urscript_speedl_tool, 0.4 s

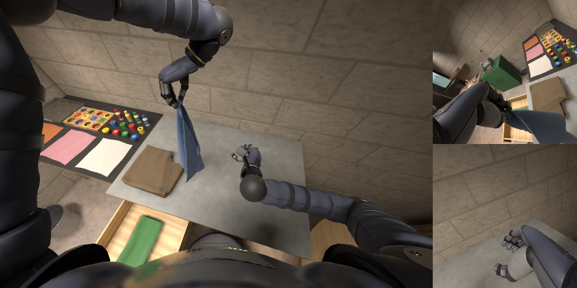R 94 496 338, -45 61 65, 82 0 57, 38, tips 15 20 125, 21 74 125, 4 73 125, -13 74 122, -28 76 109. L -126 279 383, -12 98 -16, 98 14 12, 0, tips 12 -37 125, 21 -50 126, 3 -51 126, -13 -47 121, -28 -49 109. Base. Head 0 53. Camera 1627, 0 80 61, 100 0 0

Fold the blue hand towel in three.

speedl(in_tool([0.031, -0.082, -0.016, -0.14, 0.31, 0.07]), a=5) # right
rq_move(153) # right
set_thumb([0.000, 0.000, 0.000]) # right
set_index([0.000, 0.000, 0.000]) # right
set_middle([0.000, 0.000, 0.000]) # right
set_ring([0.000, 0.000, 0.000]) # right
set_little([0.000, 0.000, 0.000]) # right
speedl(in_tool([0.000, 0.000, 0.000, 0.00, 0.00, 0.00]), a=5) # left
rq_move(255) # left
set_thumb([0.000, 0.000, 0.000]) # left
set_index([0.000, 0.000, 0.000]) # left
set_middle([0.000, 0.000, 0.000]) # left
set_ring([0.000, 0.000, 0.000]) # left
set_little([0.000, 0.000, 0.000]) # left
set_base([0.000, 0.000, 0.000])
set_head([0.00, 0.00])
